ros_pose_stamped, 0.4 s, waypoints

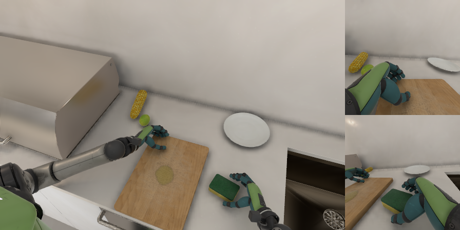R 599 4 35, -25 75 -62, 83 49 26, 84, tips 15 -3 124, 21 96 125, 4 97 125, -12 98 122, -27 94 107. L 536 321 43, 64 -38 -66, -68 -69 -25, 42, tips 15 -18 124, 21 -75 125, 4 -76 125, -12 -76 121, -26 -78 109. Camera 232 -200 814, 39 58 -72, 81 -59 -4
right_pose: {position: {x: 0.5988, y: 0.0042, z: 0.0349}, orientation: {x: -0.398, y: -0.807, z: -0.310, w: 0.308}}
right_gripper: {position: 0.0845}
right_thumb: {thumb_x: 0.0152, thumb_y: -0.0026, thumb_z: 0.1243}
right_index: {index_x: 0.0210, index_y: 0.0965, index_z: 0.1255}
right_middle: {middle_x: 0.0040, middle_y: 0.0973, middle_z: 0.1252}
right_ring: {ring_x: -0.0124, ring_y: 0.0982, ring_z: 0.1217}
right_little: {little_x: -0.0265, little_y: 0.0938, little_z: 0.1073}
left_pose: {position: {x: 0.5365, y: 0.3205, z: 0.0432}, orientation: {x: 0.824, y: -0.390, z: 0.408, w: 0.040}}
left_gripper: {position: 0.0419}
left_thumb: {thumb_x: 0.0149, thumb_y: -0.0185, thumb_z: 0.1243}
left_index: {index_x: 0.0210, index_y: -0.0749, index_z: 0.1252}
left_middle: {middle_x: 0.0041, middle_y: -0.0759, middle_z: 0.1249}
left_ring: {ring_x: -0.0118, ring_y: -0.0761, ring_z: 0.1214}
left_little: {little_x: -0.0265, little_y: -0.0782, little_z: 0.1091}

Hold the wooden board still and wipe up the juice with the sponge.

right_pose: {position: {x: 0.5984, y: 0.0046, z: 0.0317}, orientation: {x: -0.400, y: -0.806, z: -0.308, w: 0.310}}
right_gripper: {position: 0.0806}
right_thumb: {thumb_x: 0.0150, thumb_y: 0.0000, thumb_z: 0.1248}
right_index: {index_x: 0.0210, index_y: 0.0941, index_z: 0.1255}
right_middle: {middle_x: 0.0041, middle_y: 0.0938, middle_z: 0.1252}
right_ring: {ring_x: -0.0124, ring_y: 0.0946, ring_z: 0.1216}
right_little: {little_x: -0.0275, little_y: 0.0896, little_z: 0.1094}
left_pose: {position: {x: 0.5364, y: 0.3206, z: 0.0383}, orientation: {x: 0.826, y: -0.388, z: 0.407, w: 0.044}}
left_gripper: {position: 0.0417}
left_thumb: {thumb_x: 0.0146, thumb_y: -0.0186, thumb_z: 0.1243}
left_index: {index_x: 0.0210, index_y: -0.0751, index_z: 0.1252}
left_middle: {middle_x: 0.0041, middle_y: -0.0764, middle_z: 0.1242}
left_ring: {ring_x: -0.0125, ring_y: -0.0755, ring_z: 0.1216}
left_little: {little_x: -0.0295, little_y: -0.0774, little_z: 0.1090}
